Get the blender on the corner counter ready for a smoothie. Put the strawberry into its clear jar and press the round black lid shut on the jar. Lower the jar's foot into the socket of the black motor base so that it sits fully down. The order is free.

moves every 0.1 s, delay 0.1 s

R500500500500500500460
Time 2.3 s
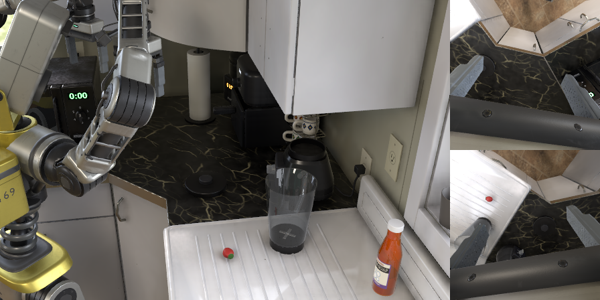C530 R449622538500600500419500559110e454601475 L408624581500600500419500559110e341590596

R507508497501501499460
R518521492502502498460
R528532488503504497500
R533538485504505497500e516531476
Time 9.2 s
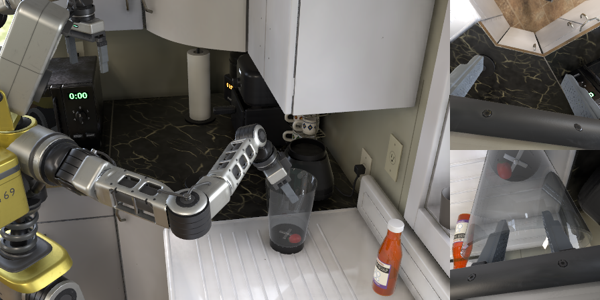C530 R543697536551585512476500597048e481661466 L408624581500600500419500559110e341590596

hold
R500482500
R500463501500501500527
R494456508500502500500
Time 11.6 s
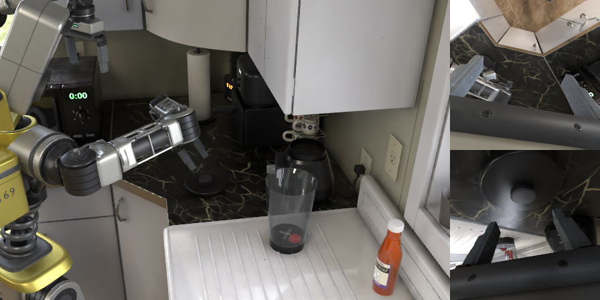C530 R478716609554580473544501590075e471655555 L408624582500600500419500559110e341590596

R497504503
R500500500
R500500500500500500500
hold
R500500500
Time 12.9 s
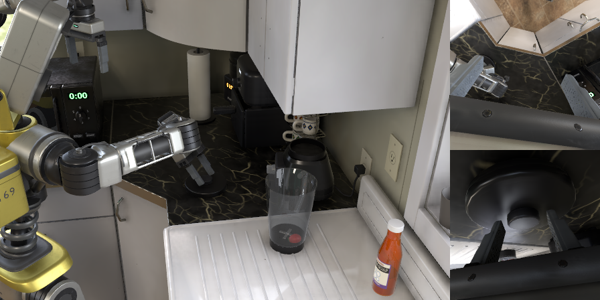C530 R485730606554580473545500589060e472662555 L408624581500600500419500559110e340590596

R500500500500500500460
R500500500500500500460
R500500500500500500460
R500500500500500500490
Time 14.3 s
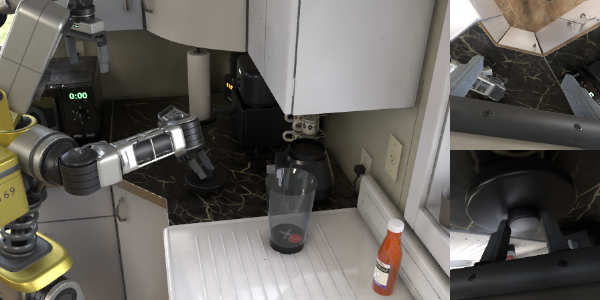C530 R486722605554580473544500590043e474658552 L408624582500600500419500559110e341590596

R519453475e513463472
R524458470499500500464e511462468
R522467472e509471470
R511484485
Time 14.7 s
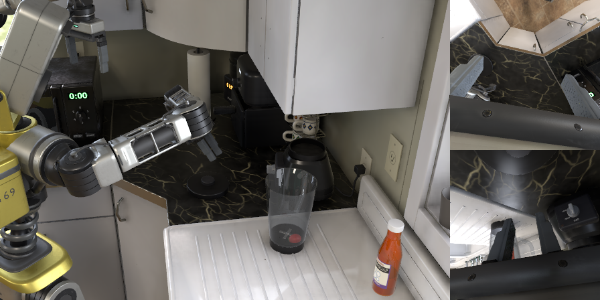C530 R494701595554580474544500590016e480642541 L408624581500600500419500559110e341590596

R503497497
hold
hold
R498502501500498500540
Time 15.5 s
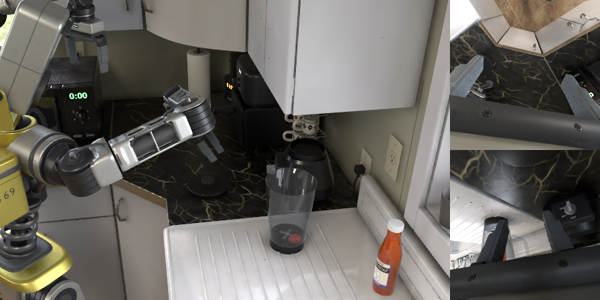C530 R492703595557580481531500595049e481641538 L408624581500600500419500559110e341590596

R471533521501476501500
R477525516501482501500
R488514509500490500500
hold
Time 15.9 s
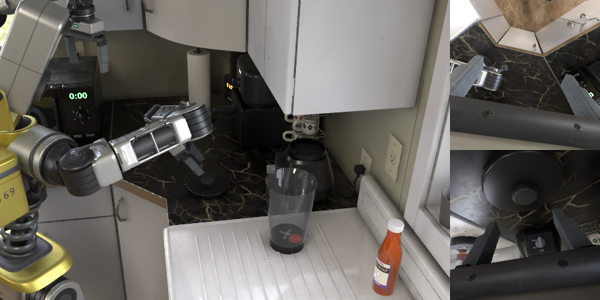C530 R480717603560580502496500600075e479646543 L408624581500600500419500559110e341590596

R500500500
hold
hold
hold
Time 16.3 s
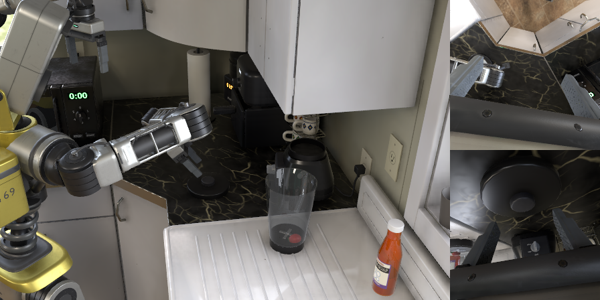C530 R479718604560580504493500600075e479647544 L408624581500600500419500559110e341590596

R508512500500500500484
R517524500
R519528499
R516524499
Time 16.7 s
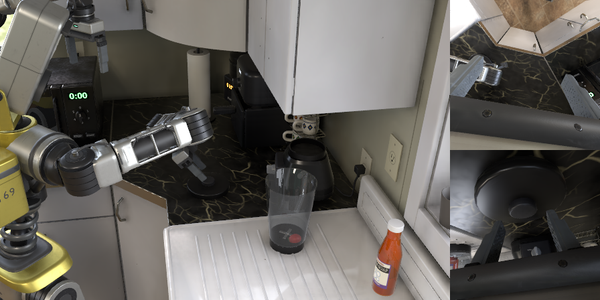C530 R484725604560580504494500600059e480650544 L408624581500600500419500559110e341590596

R509514500
hold
R501500500
R500500500500500500460
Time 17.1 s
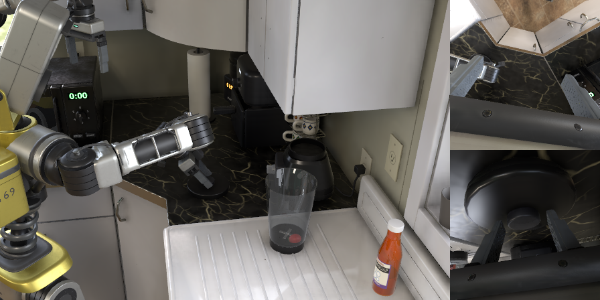C530 R487730604560580504493500600059e480654543 L408624581500600500419500559110e341590596

R500500500500500500460
R500500500500500500460
R500500500500500500490
R500500500500500500490
R500500500500500500490
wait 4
R501481498
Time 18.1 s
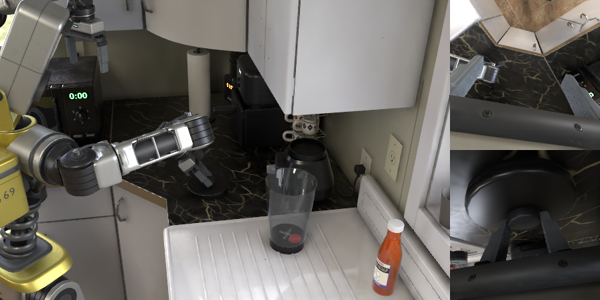C530 R487730604560580504493500600043e480654543 L408624581500600500419500559110e341590596

R504463495500502500500
R508452489500503500500
R513450483500504500500
R519452477500506500500
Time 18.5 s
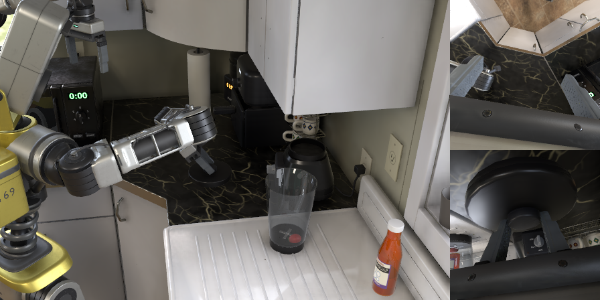C530 R490713601560580502496500600043e482646538 L408624581500600500419500559110e341590596

R522457472500507500500
R525461468500508500500e505481466
R527462466500509500500
R527463465499509500500
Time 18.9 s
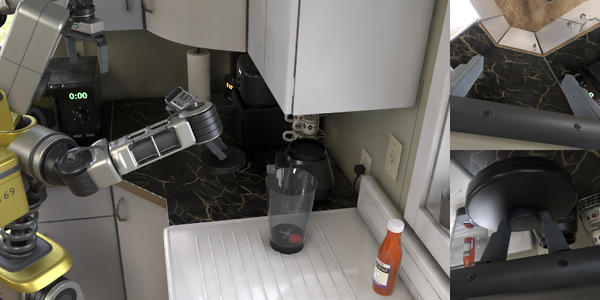C530 R500695588560580496507499600043e485637524 L408624581500600500419500559110e341590596

R527463465499508500500
R528466464500508500500
R529470462500509499500
R531477459499509499500
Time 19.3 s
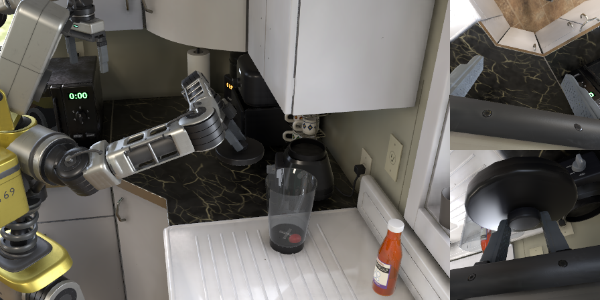C530 R513679573559580489520500598043e487633509 L408624581500600500419500559110e341590596

R533484457499509500500
R534493455500509500500
R534499454500508499500
R533503454500508499500e497510472
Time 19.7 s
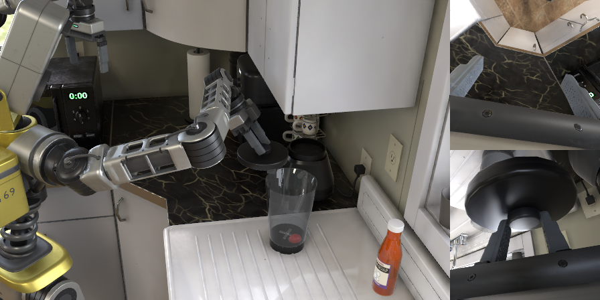C530 R528674554557580480533500594043e487636495 L408624581500600500419500559110e341590596

R532503456500508500500
R527502463500507500500
R520502473500505500500
R511501486
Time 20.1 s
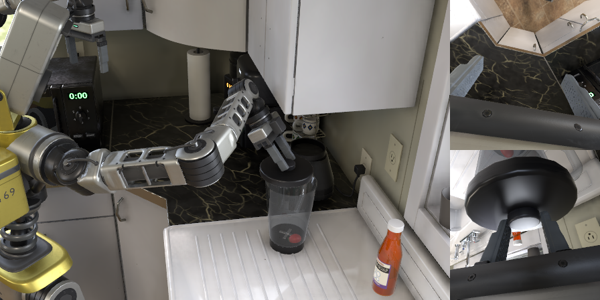C530 R542675537554580475543500590043e487641485 L408624581500600500419500559110e341590596

hold
R500500500
hold
hold
R500505500
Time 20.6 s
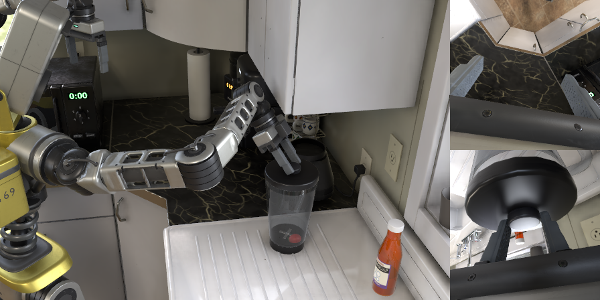C530 R544675534554580474544500590043e486642483 L408624581500600500419500559110e341590596

R500510500
R500510500
R500508500
R500512500500500500500
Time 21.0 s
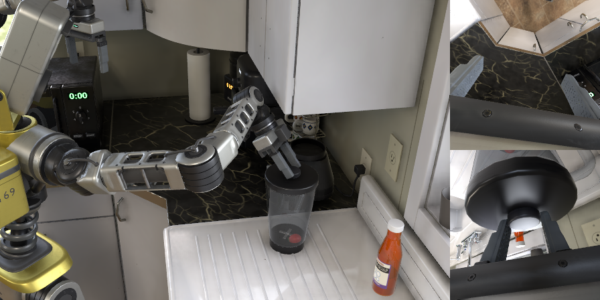C530 R544678534554580474544500590043e486643483 L408624581500600500419500559110e341590596

R500520500
R500526500
R500530500
R501530500
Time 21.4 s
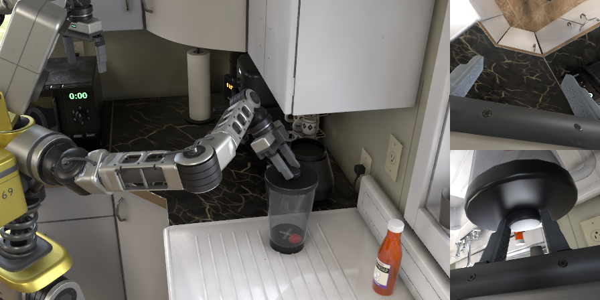C530 R544679534558577473544499590043e487644483 L407624581500600500419500559110e341590596

R501528499
R504504501500500501500
hold
hold
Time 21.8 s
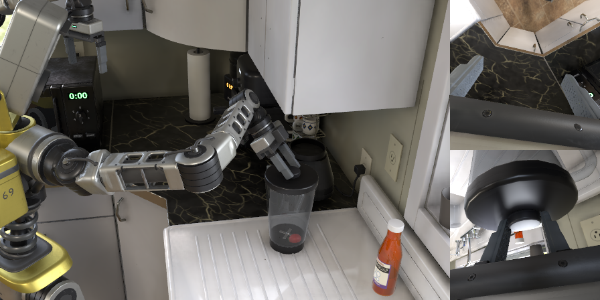C530 R544679535558576472544500590043e487644483 L408624581500600500419500559110e340590596

R501504500
hold
hold
R501504500503500503500
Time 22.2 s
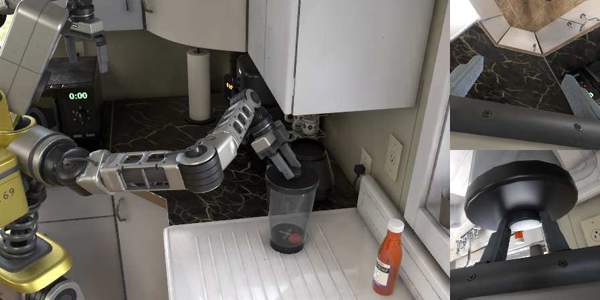C530 R544679535558576472544500590043e487644483 L408624581500600500419500559110e341590596

R501503500504500505500 L501501500
R501500500503500504500
R501498500
hold
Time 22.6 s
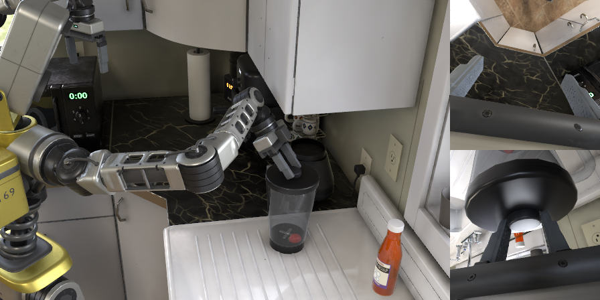C530 R544679535554580474544500590043e487644483 L408624581500600500419500559110e341590596

hold
hold
R500499501500489500500
R500499502501478500500
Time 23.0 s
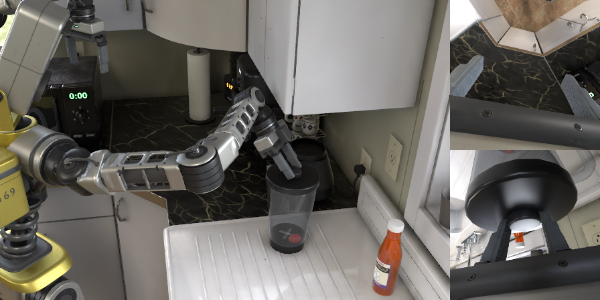C530 R545679535554580475542500591043e487644483 L408624581500600500419500559110e341590596

R500500501501472500500
R500501502501469500500
R499502503501467500500
R499503501500467500500
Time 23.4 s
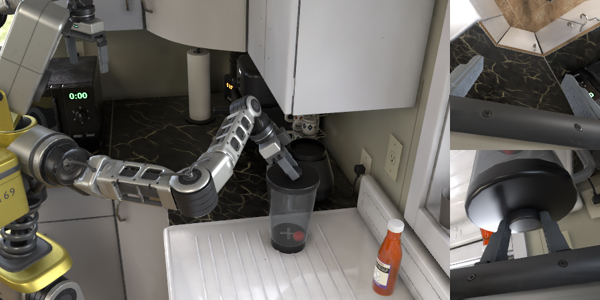C530 R545679535560580501499499600043e484651472 L408624581500600500419500559110e341590596

R499503502500467500500
R500504501500469500500
R500504501500473501500
R500504500500480500521
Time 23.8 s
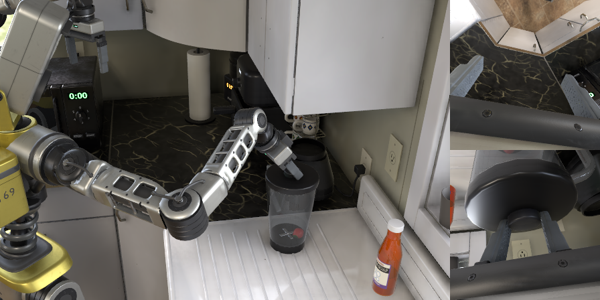C530 R544679536553579530452499588043e479658463 L408624581500600500419500559110e341590596

R500504500500489501500
R501504499
hold
hold
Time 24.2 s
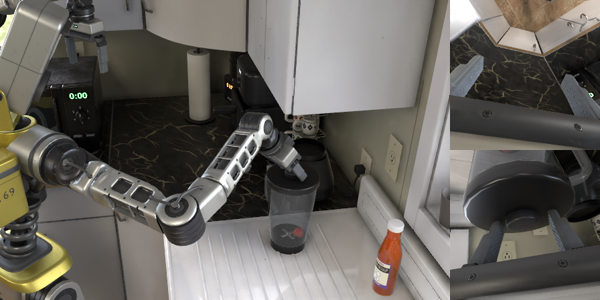C530 R544679536549579537440499580063e478660461 L408624581500600500419500559110e341590596

hold
R497490507499509499486
R493478515499518496500
R488481525498526494500
R485492528498533492500e517465534
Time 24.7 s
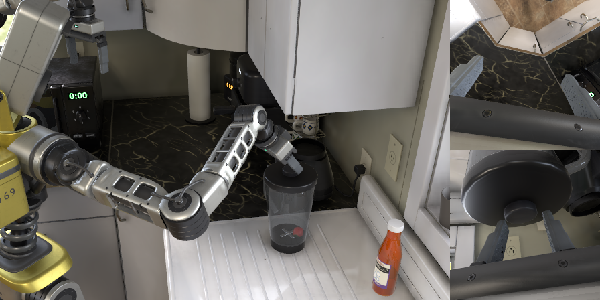C530 R543674539555578530451501587050e479657464 L408624581500600500419500559110e341590596

R485499529498536491500e518461545
R485500527498537491500e517463557
R484505527498536491500e513468567
R483507526499536491500
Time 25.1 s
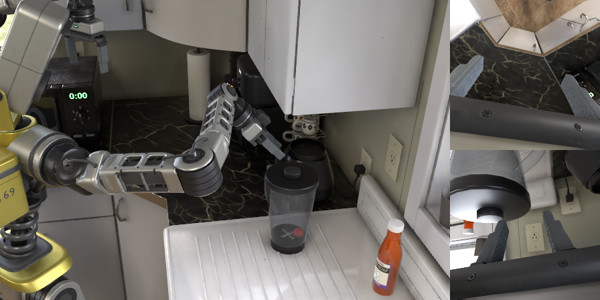C530 R535672551571570493502508600049e487642484 L408624581500600500419500559110e341590596

R483514524499536491500
R484524521498535491500
R486538515498533491500e496513564
R489547509499530492500e494521555
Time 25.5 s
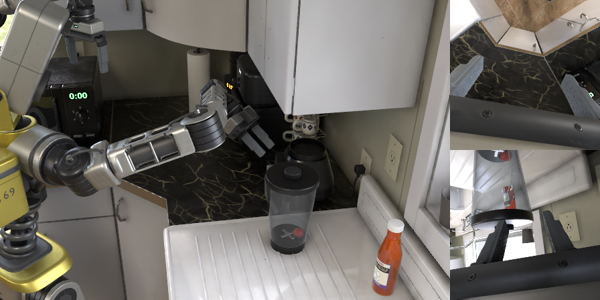C530 R528679561565559453554506584049e487637516 L408624581500600500419500559110e341590596

R492544504499524494500e494525541
R495535502500517496500e495523528
R497519501500509497500
hold
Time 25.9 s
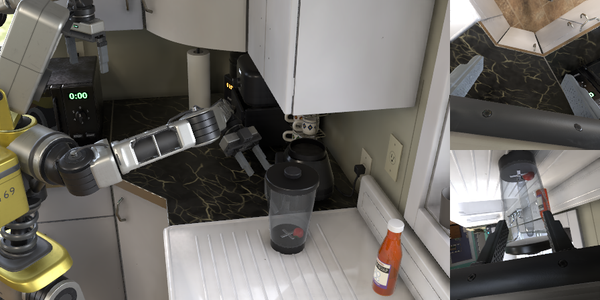C530 R524697564549553430582501558049e484646535 L408624581500600500419500559110e340590596

hold
hold
hold
hold
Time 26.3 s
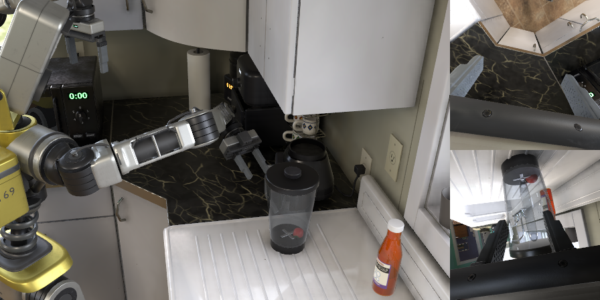C530 R524699564548552429583500556049e483647536 L408624581500600500419500559110e340590596

R508504492500503500484
R516508484500505500500
R518514478
R516518475500501501500
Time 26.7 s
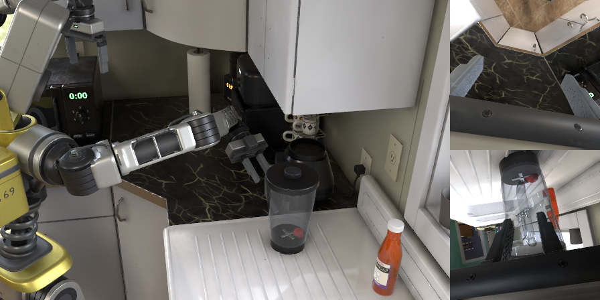C530 R528701560545552427585499552033e484649535 L408624581500600500419500559110e340590596

R513516476
R511513481
R508511486
R506508489
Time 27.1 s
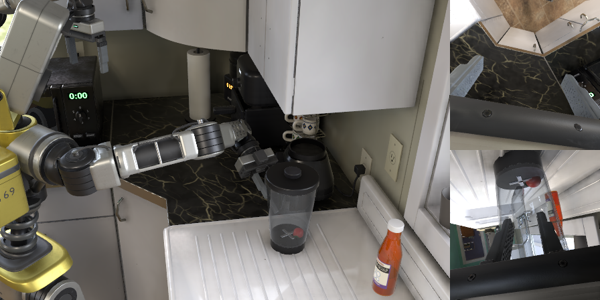C530 R534708550544552427586500551033e487651528 L408624581500600500419500559110e340590596

R503504494
R501501498
R500500500
R500500500500500500467
hold
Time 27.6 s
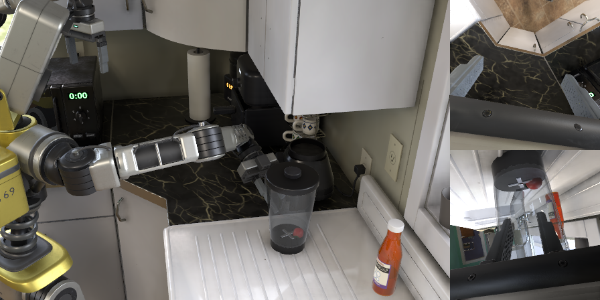C530 R535709548544552427586500552033e488652526 L408624581500600500419500559110e340590596

hold
hold
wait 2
R499482504500498500500
R497464509500496500500
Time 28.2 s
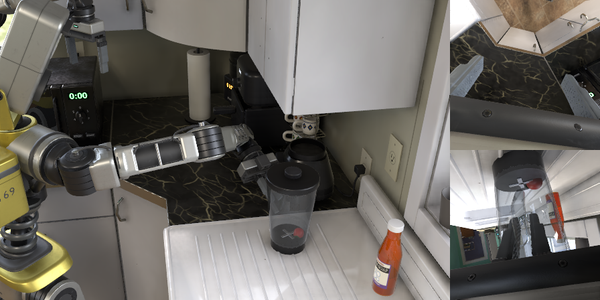C530 R535709548544552427586500551015e488652526 L408624581500600500419500559110e340590596

R493457515500491498500
R489461519499486498500
R489469520498484499500
R490476519498485499500
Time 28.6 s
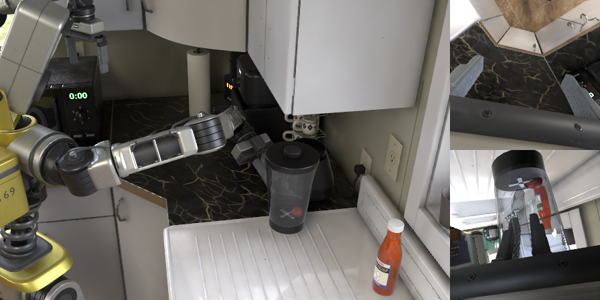C530 R532694554554554435578499563015e487643523 L408624581500600500419500559110e340590596

R490481519499485499500
R490482519499484499500
R489483519499484498500
R489484519499484498500
